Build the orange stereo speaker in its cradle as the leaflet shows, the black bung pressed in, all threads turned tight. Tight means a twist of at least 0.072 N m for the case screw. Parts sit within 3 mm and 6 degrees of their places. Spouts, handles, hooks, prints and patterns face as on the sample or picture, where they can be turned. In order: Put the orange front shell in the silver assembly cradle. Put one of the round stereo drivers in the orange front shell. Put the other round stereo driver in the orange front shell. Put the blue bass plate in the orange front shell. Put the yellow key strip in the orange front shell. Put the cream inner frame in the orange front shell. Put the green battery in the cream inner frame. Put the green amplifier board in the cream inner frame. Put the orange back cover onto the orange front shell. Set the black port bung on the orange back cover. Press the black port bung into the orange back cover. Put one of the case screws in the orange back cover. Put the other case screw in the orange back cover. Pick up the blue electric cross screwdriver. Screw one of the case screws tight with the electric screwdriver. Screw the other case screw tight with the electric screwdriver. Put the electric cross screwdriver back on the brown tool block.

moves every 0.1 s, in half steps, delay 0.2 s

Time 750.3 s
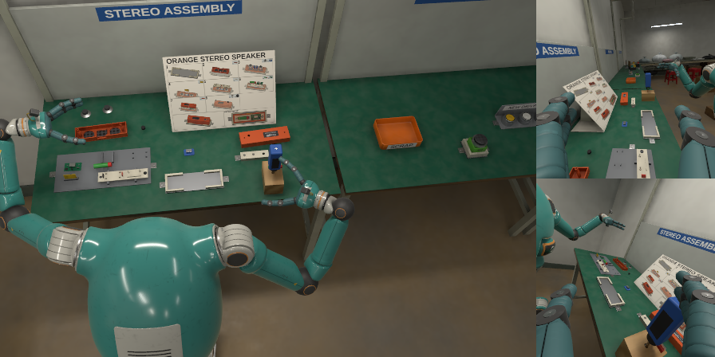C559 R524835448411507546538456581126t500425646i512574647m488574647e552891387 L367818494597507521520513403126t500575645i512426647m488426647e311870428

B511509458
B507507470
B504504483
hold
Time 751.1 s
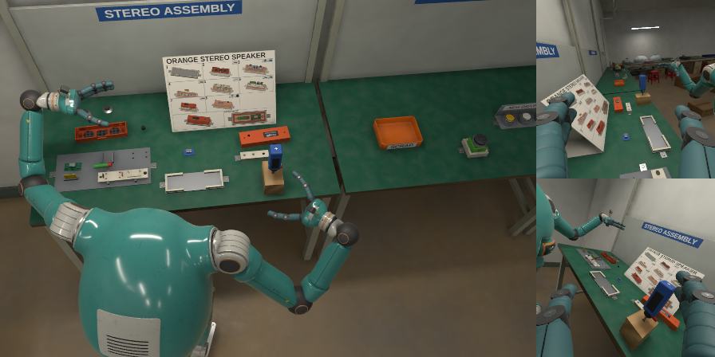C559 R530835438420507560552456574126t500425646i512574647m488574647e546891371 L383818510600508505504513401126t500575645i512426647m488426647e318870458

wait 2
Rt500507500i500493500m500493500 L497506503499500504500t500492500i500508500m500508500
Rt500512500i500488500m500488500 L494516508498498509500t500488500i500512500m500512500
Rt500511500i500489500m500489500 L489528514499496514500t500489500i500511500m500511500
Rt500509499i500490499m500490499 L483540520498494522500t500491500i500511500m500511500
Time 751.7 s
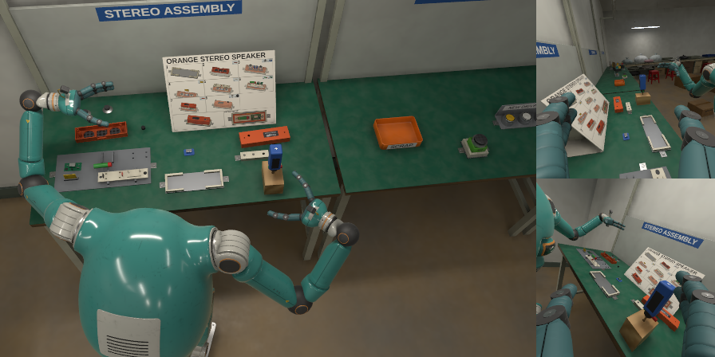C559 R530835438420507560552456574126t500427646i512572647m488572647e546891371 L383819510599509505504512401126t500573646i512428647m488428647e318870458

Rt500507500i500490500m500490500 L481552526496494530500t500493500i500511500m500511500
Rt500506500i500489500m500489500 L479558529495492535500t500494500i500511500m500511500
Rt500506500i500488500m500488500 L479560529496492536500t500494500i500511500m500511500
Rt500507500i500489500m500489500 L477562531496492536500t500494500i500511500m500511500
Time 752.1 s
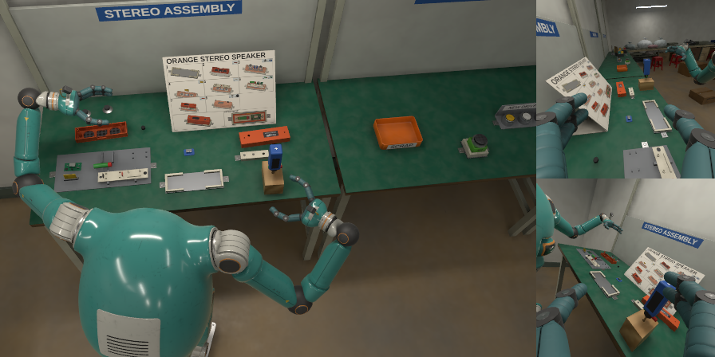C559 R530835438420507560552456574099t500441646i512557647m488557647e546891371 L380828514597525508505511401099t500559646i512444647m488444647e315866457

Rt500507500i500489500m500489500 L477560531495492535500t500493500i500504500m500504500
Rt500508500i500488500m500488500 L477560531493492533500t500492500i500504500m500504500
Rt500508500i500488500m500488500 L479562529494492536500t500491500i500503500m500503500
Rt500509500i500488500m500488500 L480562530494492536500t500500499
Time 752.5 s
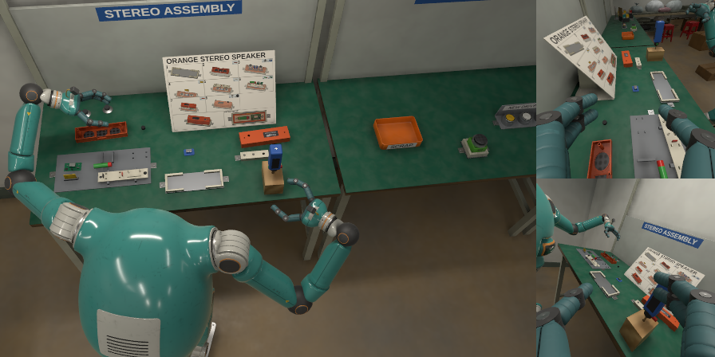C559 R530835438420507560552456574078t500448646i512543647m488543647e546891371 L374842521586549512509509401079t500552646i512455647m488455647e311859457

Rt500509500i500490500m500490500 L480562530493492533500t500494499i500509499m500509499
Rt500511500i500494500m500494500 L477562531493492533500t500498500i500501500m500501500
Rt500512500i500496500m500496500 L477562531492492535500t500499500i500500499m500500499
Rt500508500i500499500m500499500 L480560530490492534500t500499500i500497500m500497500
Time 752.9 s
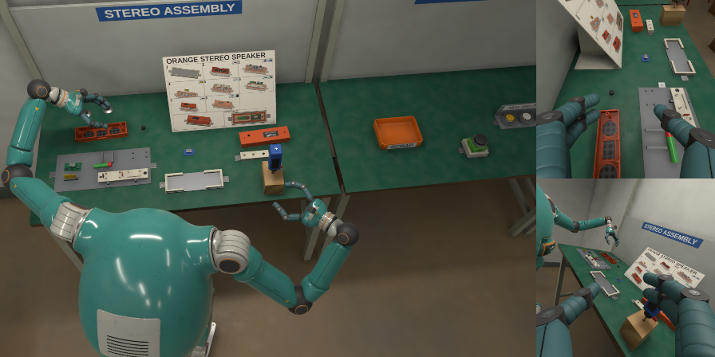C559 R530835438420507560552456574053t500459646i512529647m488529647e546891371 L369856527570571513512506401069t500546645i512460647m488460647e311854459

Rt500505499i500494499m500494499 L481560529492492532500
Rt500504500i500499500m500499500 L483560527491492529500
Rt500507499i500496499m500496499 L485552521492494525500
Rt500503500i500502500m500502500 L490542515496496517500
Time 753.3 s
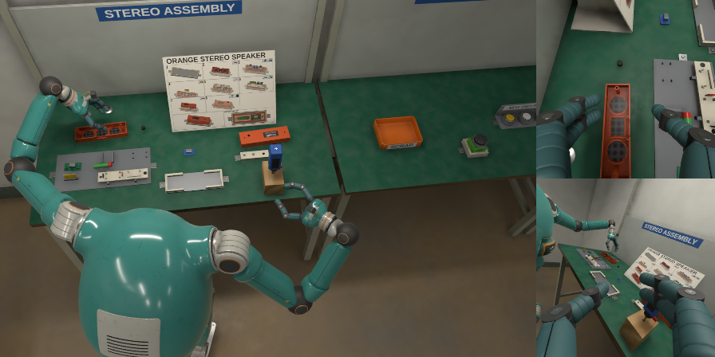C559 R530835438420507560552456574038t500470646i512525647m488525647e546891371 L364870534549586510517502401067t500543645i512459646m488459646e313851463

L495528509498498509500
Rt500499500 L499516504
hold
L500502500
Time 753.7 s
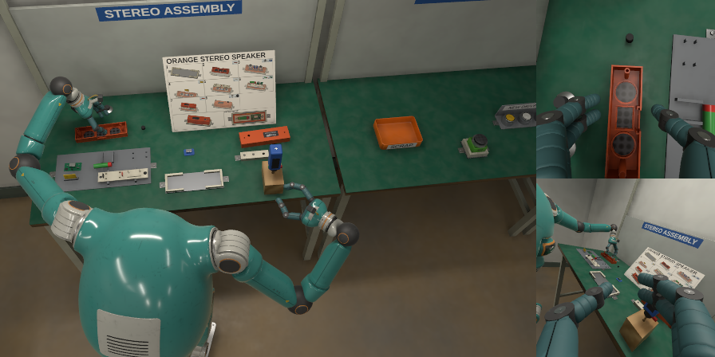C559 R530835438420507560552456574033t500474645i512524646m488524646e546891371 L361880537537593508520500402067t500543645i512459646m488459646e316851466

L500500500502500501500
hold
hold
L501502498
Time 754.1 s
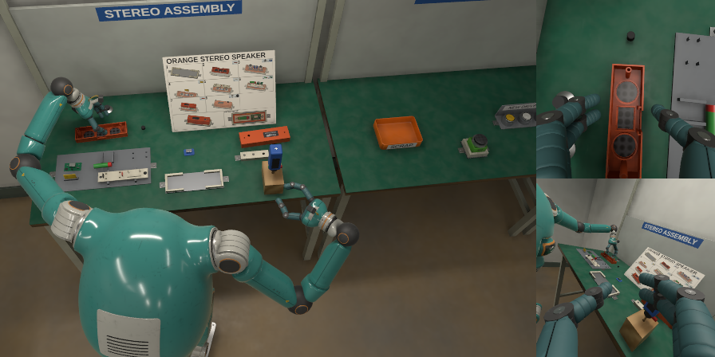C559 R530835438420507560552456574034t500474645i512525646m488525646e546891371 L361880537536593508520501402067t500543645i512459646m488459646e316851466

L503506497
L503512497
L503518497
L501526498
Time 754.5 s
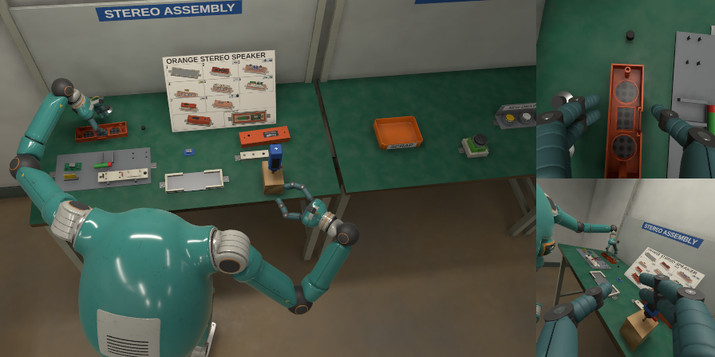C559 R530835438420507560552456574035t500474645i512525646m488525646e546891371 L361881537536593508520501402067t500543645i512459646m488459646e316851466

L500532500
L500532500
L500528500
L500518500
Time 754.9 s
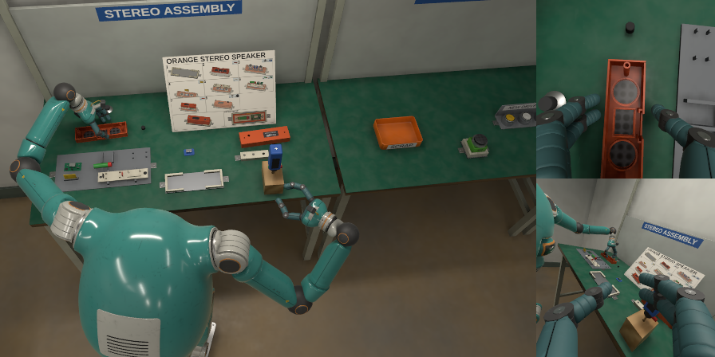C559 R530835438420507560552456574035t500474645i512525646m488525646e546891371 L362887537536593508520501402067t500543645i512459646m488459646e316854464

L500510500
hold
hold
Lt500496500i500504500m500504500
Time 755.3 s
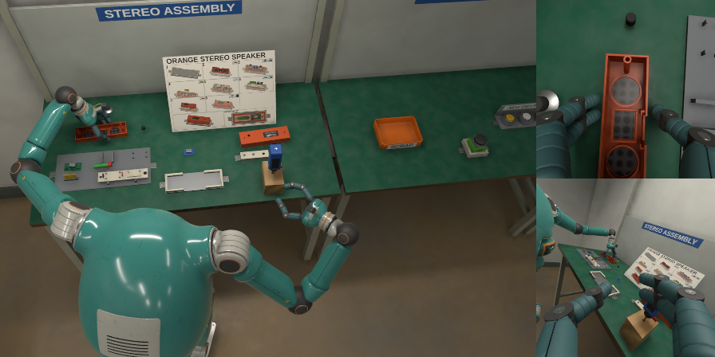C559 R530835438420507560552456574035t500474645i512525646m488525646e546891371 L361891537536593508520501402067t500543645i512459646m488459646e316855464

Lt500495500i500505500m500505500
Lt500495500i500505500m500505500
Lt500495500i500505500m500505500
Lt500495500i500505500m500505500
Lt500499500i500501500m500501500
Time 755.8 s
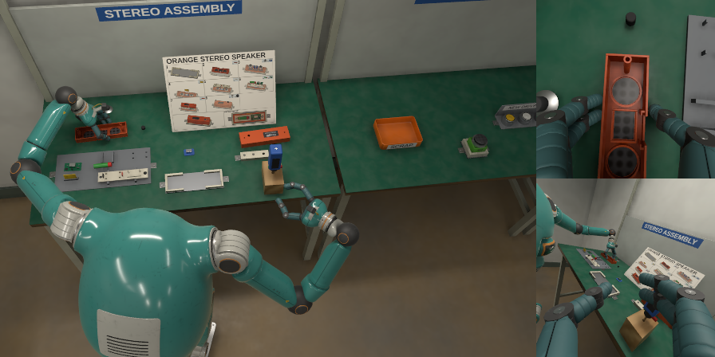C559 R530835438420507560552456574035t500474645i512525646m488525646e546891371 L361891537536593508520501402059t500539645i512463646m488463646e316855464

Lt500492499i500505499m500505499
Lt500483496i500512498m500512498
Lt500477494i500517497m500517497
hold
Lt500477494i500519496m500519496
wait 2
L500494500
L500488500e505500507
L501476498
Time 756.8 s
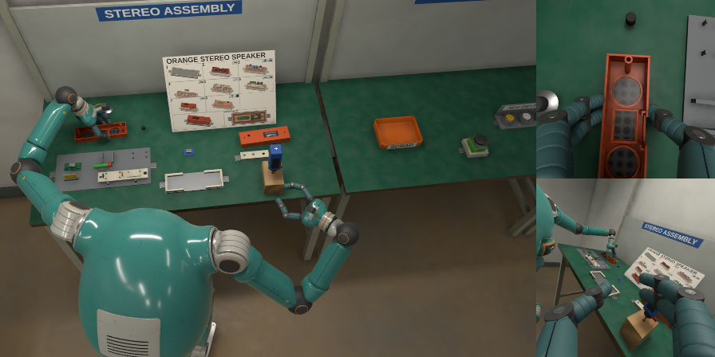C559 R530835438420507560552456574035t500474645i512525646m488525646e546891371 L361891537536593508520501402052t500535645i512466646m488466646e316855464

L504468498499498502500
L509462495499490502500
L516468487500484500500
L522480482500476500500
